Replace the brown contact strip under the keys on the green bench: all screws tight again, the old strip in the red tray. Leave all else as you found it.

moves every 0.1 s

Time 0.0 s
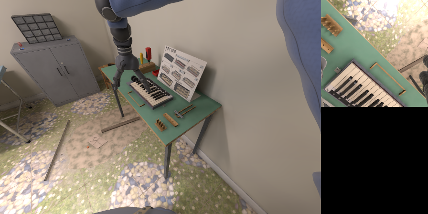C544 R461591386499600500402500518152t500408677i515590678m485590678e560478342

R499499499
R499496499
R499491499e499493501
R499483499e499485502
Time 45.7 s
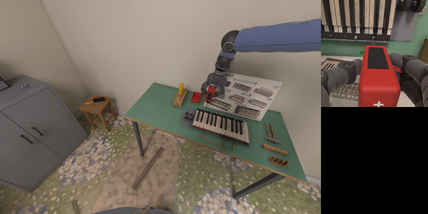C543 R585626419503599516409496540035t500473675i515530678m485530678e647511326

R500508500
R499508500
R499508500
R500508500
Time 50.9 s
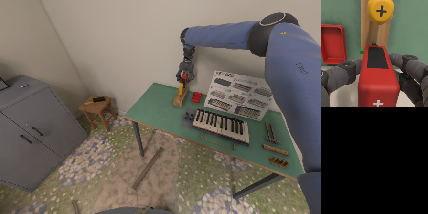C543 R548632471503599515408496539035t500472676i515530678m485530678e585525360

R499503499
R499500499
hold
hold
R499499500t500521492i500482495m500483495
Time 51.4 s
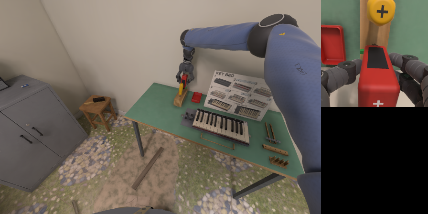C543 R548634471503599516408496539036t500472676i515530678m485530678e585525360

Rt500507498i500494499m500494499
R499498499t500499500i500501500m500501500
Rt500498500i500502500m500502500
Rt500498500i500503500m500503500
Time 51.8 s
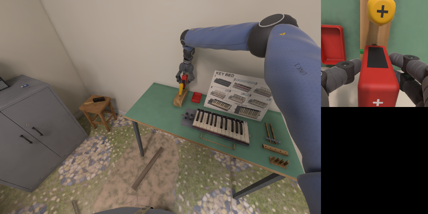C543 R548634472503599516408496539041t500469676i515533679m485533678e586525360

Rt500497500i500504500m500504500
Rt500487500i500511499m500511499
Rt500479500i500518499m500518499
Rt500474501i500523500m500524500
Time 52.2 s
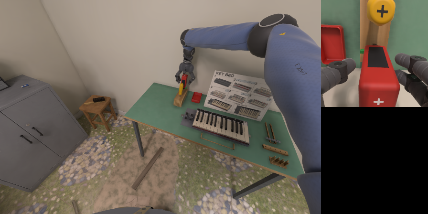C543 R548633472503599516408496539071t500453676i515546678m485546678e586525360

Rt500473500i500526500m500526500
Rt500475500i500527500m500526500
Rt500479500i500522500m500522500
Rt500486500
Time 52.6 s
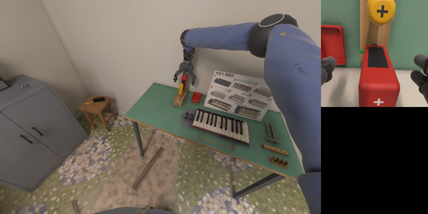C543 R548633472503599516408496539133t500423677i515577679m485578679e586525360

Ri500506499
Rt500497499
Rt500499500
hold
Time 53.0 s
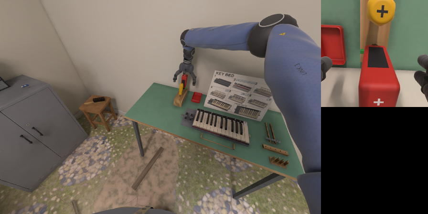C543 R548633472503599516408496539141t500418677i515581678m485581678e586525360

hold
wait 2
R499497499
R499487498
R498475495
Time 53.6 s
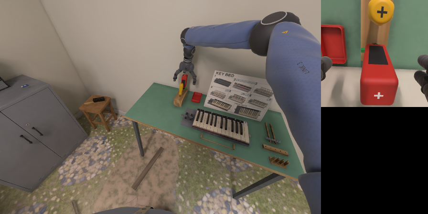C543 R548630471503599516408496539141t500418677i515581678m485581678e586524359

R495465490
R492463485
R498468477498500500500e521475487
R507478469e532477484
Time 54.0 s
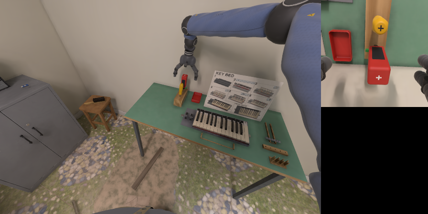C543 R547615463503599515408497539141t500418677i515581678m485581678e591513356

R517489466498500501500e543483481
R526498466497500501500
R529506468
R529510470497500500500
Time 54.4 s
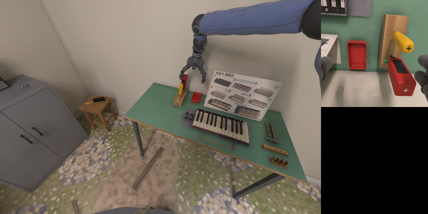C543 R559615449502599513408497539141t500418677i515581678m485581678e609508348

R529513470497500500500
R529514471497500501500
R529515471e539505480
R529516472498501500500e536503479
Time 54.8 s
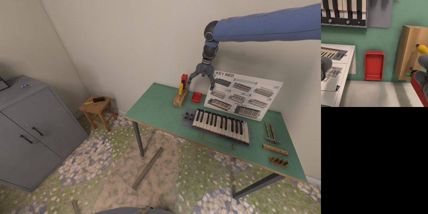C543 R572622436502599511408497540141t500418677i515581678m485581678e625510340

R529516472497501500500
R529516472
R529515472498500501500
R529515472498500501500
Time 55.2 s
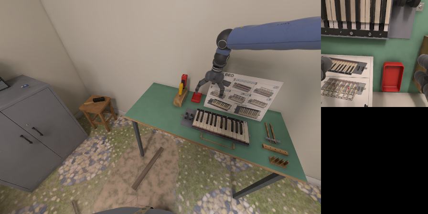C543 R586629424501600508408498540141t500418677i515581678m485581678e639513332

R528514472498500500500e531506476
R528514472497500500500e530505475
R528513471e530506474
R529513471498500500500
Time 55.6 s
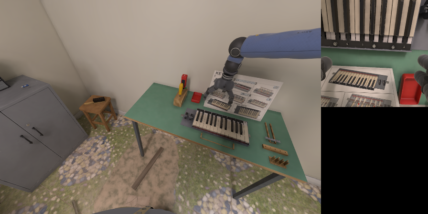C543 R599636412501600505408499540141t500418677i515581678m485581678e651515322

R529513471498500500500
R529514470498500500500
R529514470498500500500
R528514471498500500500e526508470
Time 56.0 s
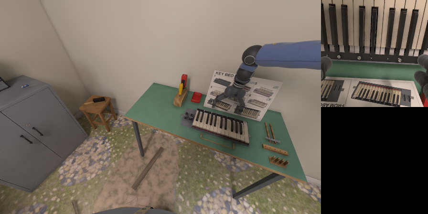C543 R613642399501600503408499540141t500418677i515581678m485581678e663519311

R526516472498500500500e523508472
R525518474498500500500
R519521480498500500500
R512520488
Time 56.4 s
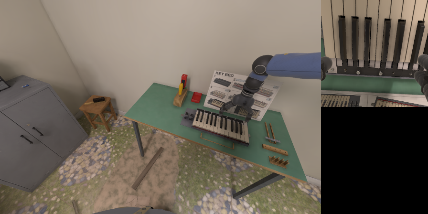C543 R623650389500600501408500540141t500418677i515581678m485581678e671523302

R504512495
R500503498
hold
hold
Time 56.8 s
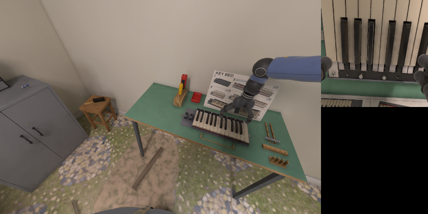C543 R624652388500600500408500540141t500418677i515581678m485581678e672525301

R500508500
R500516500
R500519501e503510499
R500517501500501500500e502509500
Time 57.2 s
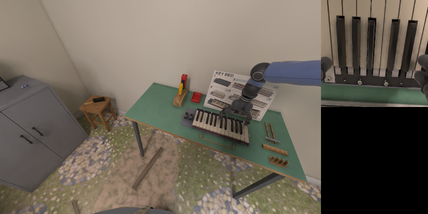C543 R624659388500600500408500540141t500418677i515581678m485581678e671528303

R499514500e504509497
R498510499e505508495
R499505499e504506496
Rm500499500e504502495
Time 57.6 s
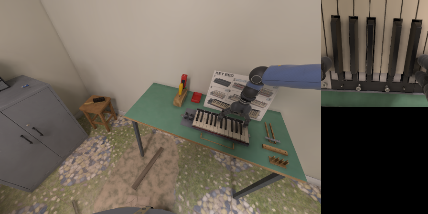C543 R624663388500600500409500541141t500418677i515581678m485582678e671530304

R499501500
hold
Rt500504500i500495500m500496500
Rt500505500i500494500m500495500
Ri500494500m500495500
Rt500504500i500494500m500494500
Ri500493500m500494500
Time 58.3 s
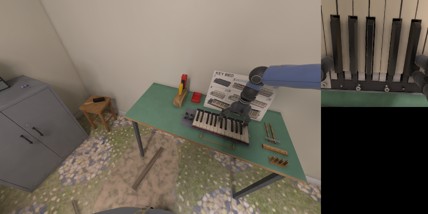C543 R624663388500600500409500541131t500422676i515575677m485576678e671530304

Rt500503500i500493500m500494500
Rt500498500i500498501m500493500
Rm500493501
Rt500505501i500494501m500496501
Rt500514502i500488501m500490502
Rt500522503i500482502m500484502
Rt500524503i500480502m500480502
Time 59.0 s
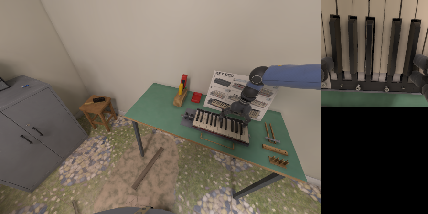C543 R624663388500600500409500541127t500423677i515572677m485572678e671530304

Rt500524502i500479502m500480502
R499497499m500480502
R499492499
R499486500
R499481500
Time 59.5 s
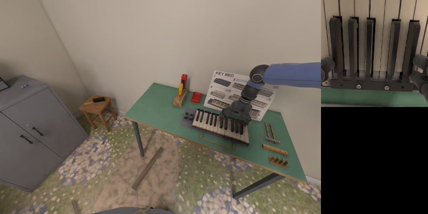C543 R624659388500600500409500541127t500423677i515571678m485572678e671528303

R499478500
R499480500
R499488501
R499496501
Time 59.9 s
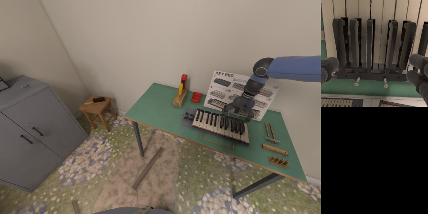C543 R624652388500600500409500541099t500438678i515559679m485560679e672525301

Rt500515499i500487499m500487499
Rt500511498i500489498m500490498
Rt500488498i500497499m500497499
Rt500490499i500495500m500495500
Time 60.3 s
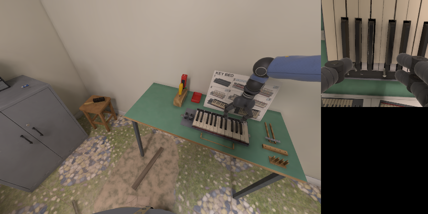C543 R624652388500600500409500541074t500450677i515545678m485547678e672525301

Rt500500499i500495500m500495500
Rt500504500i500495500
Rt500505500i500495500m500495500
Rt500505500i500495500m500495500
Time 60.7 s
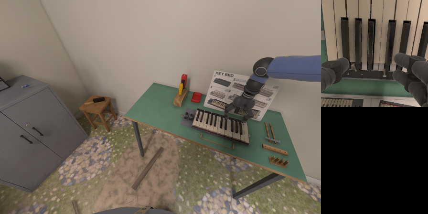C543 R624652388500600500409500541072t500447677i515541678m485542678e672525301

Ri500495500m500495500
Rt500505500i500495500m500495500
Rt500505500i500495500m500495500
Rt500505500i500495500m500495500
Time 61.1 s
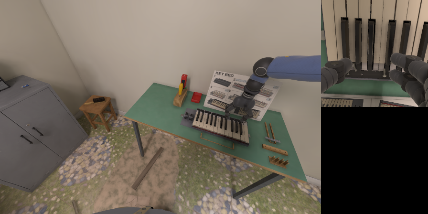C543 R624652388500600500409500541060t500453677i515535678m485536678e672525301

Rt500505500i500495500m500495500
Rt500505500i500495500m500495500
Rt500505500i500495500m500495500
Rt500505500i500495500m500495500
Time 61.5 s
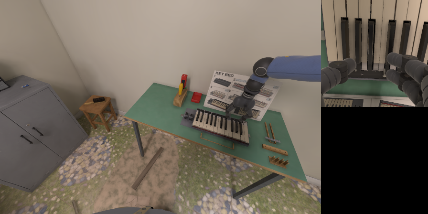C543 R624652388500600500409500541048t500459677i515529678m485530678e672525301

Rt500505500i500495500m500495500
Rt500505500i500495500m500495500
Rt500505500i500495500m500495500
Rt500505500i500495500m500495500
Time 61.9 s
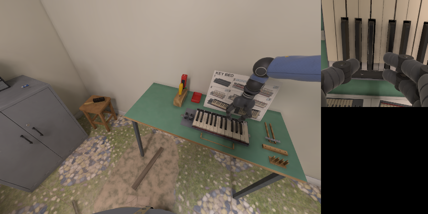C543 R624652388500600500409500541037t500465677i515523678m485524678e672525301

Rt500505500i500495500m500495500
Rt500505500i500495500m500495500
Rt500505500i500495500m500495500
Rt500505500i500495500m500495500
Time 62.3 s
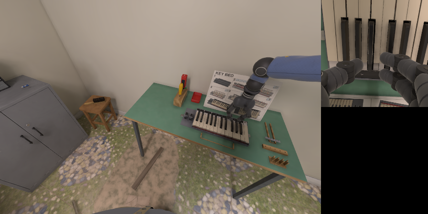C543 R624652388500600500409500541025t500471677i515517678m485518678e672525301

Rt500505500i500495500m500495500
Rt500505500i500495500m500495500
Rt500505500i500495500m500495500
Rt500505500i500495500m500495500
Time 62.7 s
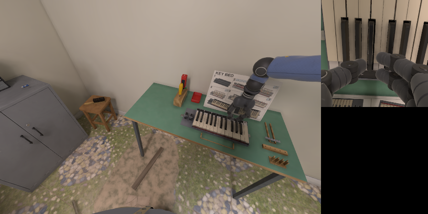C543 R624652388500600500409500541013t500477677i515511678m485512678e672525301

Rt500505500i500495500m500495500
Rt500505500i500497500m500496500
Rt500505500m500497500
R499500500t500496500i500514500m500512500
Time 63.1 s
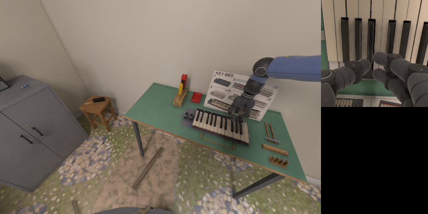C543 R624652388500600500409500541002t500483677i515507678m485508678e672525301

R499501500t500486500i500522500m500522500
Rt500478500i500527500m500523500
R499501500t500475500i500527500m500527500
Rt500474500i500528500m500529500
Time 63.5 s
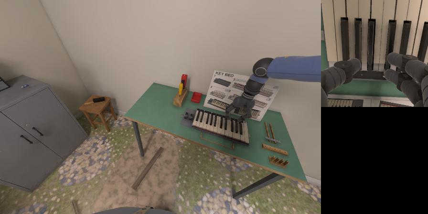C543 R624652388500600500409500541049t500462677i515534678m485532678e672525301

Rt500474500i500529500m500530500
Rt500473500i500529500m500529500
Rt500472499i500526499m500527499
Rt500481499i500519499m500520499
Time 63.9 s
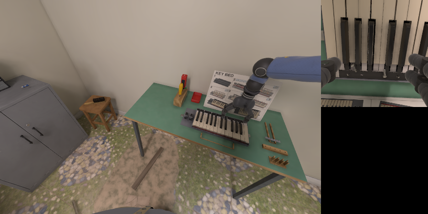C543 R624652388500600500409500541119t500428677i515570679m485569679e672525301

hold
hold
hold
hold
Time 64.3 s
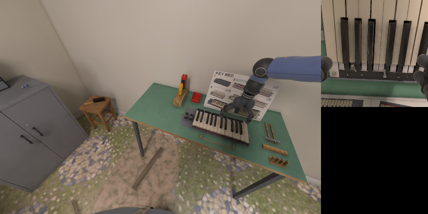C543 R624652388500600500409500541139t500419677i515580678m485580678e672525301

hold
hold
R499508501
R499516501
R499520501
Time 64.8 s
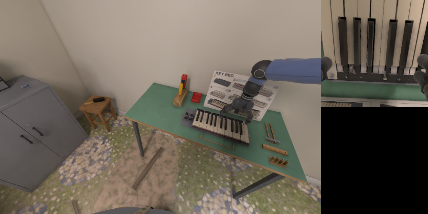C543 R624656388500600500409500541139t500418676i515580678m485580678e672527302

R499519500500499500500
R499515499
R499510500
hold
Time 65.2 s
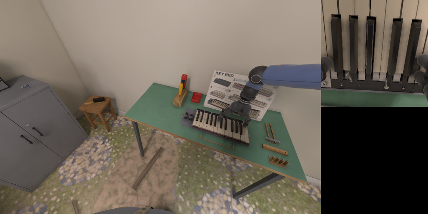C543 R624663388500600500408500540140t500418676i515580678m485581678e671531304

R499502499
hold
hold
R499501500
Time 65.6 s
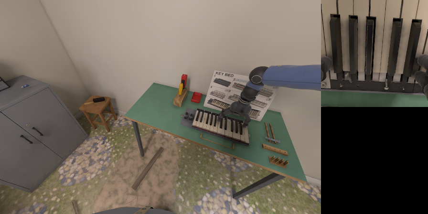C543 R624663388500600500408500540140t500418676i515581678m485581678e672532303

hold
hold
hold
hold
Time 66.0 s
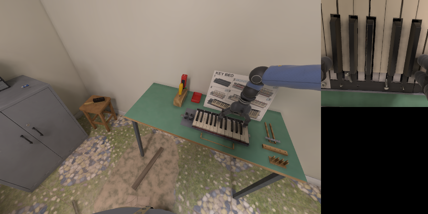C543 R624663388500600500408500540140t500418676i515581678m485581678e672531303

Ri500500501
Rm500499501
hold
Rm500499500
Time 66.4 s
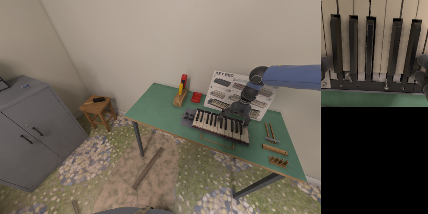C543 R624663388499600500408499540140t500418676i515581679m485580678e672531303

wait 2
Rt500505501i500496500m500495500
hold
Rt500505500m500495500
Rt500504500i500495500m500494500
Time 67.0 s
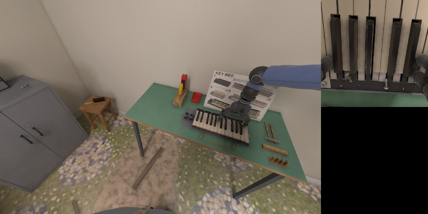C543 R624663388500600500408500540135t500421677i515579678m485577678e672531304

Rm500494500
Rt500498500i500495500m500494500
Ri500494500m500498500
Ri500494501m500499501
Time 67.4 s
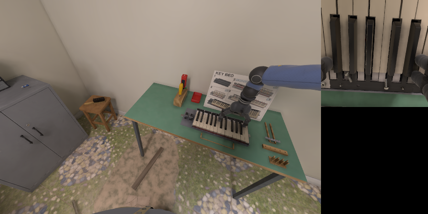C543 R624663388500600500408500540133t500420676i515576677m485574677e672531303

Ri500493501
Rt500509502m500492502
Rt500520503i500485502m500484502
Rt500530502i500478502m500476501
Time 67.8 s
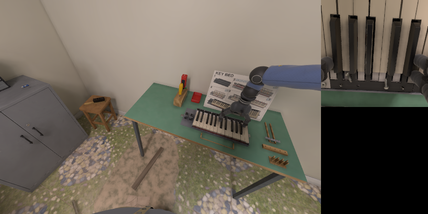C543 R624662388500600500408499540128t500422677i515573678m485573678e672531303

R499501500t500530502i500477502m500475501
R499498500t500530502i500476502m500474502
R499495500e502496496
R499493501m500474501
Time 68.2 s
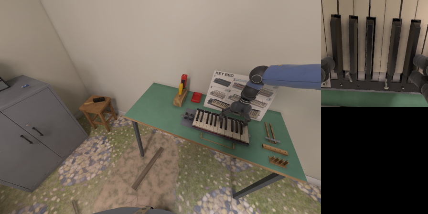C543 R624662388500600500408500540126t500423677i515572678m485572678e671530303

R499494500m500475501
hold
hold
R499499500501500500500
